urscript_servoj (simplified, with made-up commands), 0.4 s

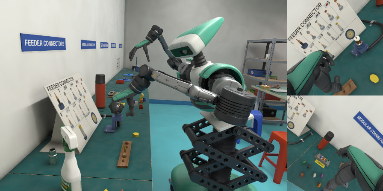R joints 148 81 -73 120 -84 101 -140, 465 -305 989, 0 1 -100, 100 0 0, 96, tips 15 -12 123, 21 106 124, 4 106 125, -13 107 122, -28 104 102. L joints 107 78 -72 127 72 -69 36, 553 237 783, 2 1 -100, -97 26 -1, 20, tips 16 -21 107, 17 -70 108, 6 -44 74, -10 -40 66, -21 -39 59. Torso joints 46. Camera 519 1041 1075, -7 -97 -24, -100 6 5
right: servoj([2.5781, 1.4131, -1.2686, 2.1030, -1.4625, 1.7645, -2.4377])
right: rq_move(0)
right: set_thumb([0.015, -0.012, 0.123])
right: set_index([0.021, 0.106, 0.124])
right: set_middle([0.004, 0.106, 0.125])
right: set_ring([-0.013, 0.107, 0.122])
right: set_little([-0.028, 0.104, 0.102])
left: servoj([1.8760, 1.3643, -1.2522, 2.2210, 1.2624, -1.1972, 0.6369])
left: rq_move(202)
left: set_thumb([0.016, -0.021, 0.107])
left: set_index([0.017, -0.070, 0.108])
left: set_middle([0.006, -0.044, 0.074])
left: set_ring([-0.010, -0.040, 0.066])
left: set_little([-0.021, -0.039, 0.059])
set_torso([0.046])

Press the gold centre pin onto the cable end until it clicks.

right: servoj([2.5775, 1.4130, -1.2691, 2.1029, -1.4635, 1.7642, -2.4381])
left: servoj([1.7696, 1.6126, -1.2733, 2.1863, 1.3705, -0.9946, 0.3786])
left: rq_move(238)
left: set_thumb([0.017, -0.032, 0.106])
left: set_index([0.018, -0.062, 0.108])
left: set_middle([0.006, -0.044, 0.075])
